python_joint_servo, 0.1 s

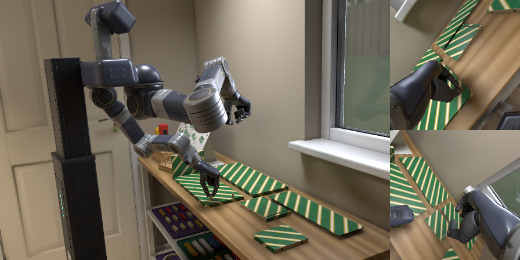R joints 83 91 -66 123 88 -76 27, 403 -260 1093, 0 0 -100, 97 26 0, 11, tips 18 28 106, 18 66 108, 7 43 74, -10 40 66, -22 39 60. L joints -9 35 -74 90 4 -79 56, 348 -159 815, 0 3 -100, -86 50 2, 0, tips 16 -38 124, 16 -56 125, 6 -46 63, -10 -43 56, -22 -42 51. Torso joints 590. Base. Camera -383 -1216 1330, 53 83 -20, 83 -55 -6
right.servo_j([1.443, 1.595, -1.160, 2.144, 1.530, -1.324, 0.470])
right.gripper.move(0.011)
right.move_thumb(0.018, 0.028, 0.106)
right.move_index(0.018, 0.066, 0.108)
right.move_middle(0.007, 0.043, 0.074)
right.move_ring(-0.010, 0.040, 0.066)
right.move_little(-0.022, 0.039, 0.060)
left.servo_j([-0.164, 0.615, -1.298, 1.567, 0.063, -1.382, 0.984])
left.gripper.move(0.000)
left.move_thumb(0.016, -0.038, 0.124)
left.move_index(0.016, -0.056, 0.125)
left.move_middle(0.006, -0.046, 0.063)
left.move_ring(-0.010, -0.043, 0.056)
left.move_little(-0.022, -0.042, 0.051)
torso.move(0.590)
base.move(0.000, 0.000, 0.000)

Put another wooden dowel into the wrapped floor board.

right.servo_j([1.442, 1.595, -1.161, 2.144, 1.530, -1.324, 0.471])
right.gripper.move(0.012)
right.move_middle(0.007, 0.044, 0.074)
right.move_little(-0.021, 0.039, 0.060)
left.servo_j([-0.157, 0.605, -1.305, 1.559, 0.055, -1.366, 0.985])
left.move_thumb(0.018, -0.049, 0.121)
left.move_index(0.018, -0.044, 0.122)
